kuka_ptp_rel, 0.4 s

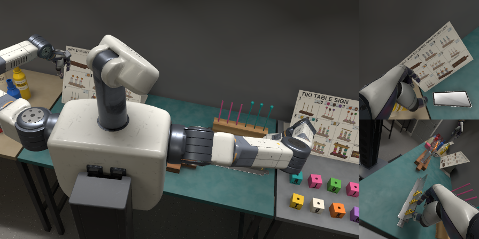R joints 38 68 -58 50 124 -80 -117, 426 -560 118, 0 0 -100, 13 99 0, 10, tips 15 29 124, 15 65 125, 7 43 74, -10 40 66, -21 39 60. L joints 89 65 -96 93 75 -48 25, 622 361 313, 0 0 -100, -99 17 0, 27, tips 15 -18 124, 15 -76 126, 7 -44 74, -10 -40 66, -21 -39 59. Torso joints 871. Base. Camera -561 -174 1281, 71 1 -71, 8 -99 7

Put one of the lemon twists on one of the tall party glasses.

R: PTP_REL {A1 -0.33, A2 -5.27, A3 0.27, A4 -7.92, A5 -1.29, A6 -0.19, A7 -4.16}
L: PTP_REL {A1 0.00, A2 0.05, A3 0.00, A4 0.05, A5 -0.01, A6 0.01, A7 0.01}
L: GRIP(26.9)
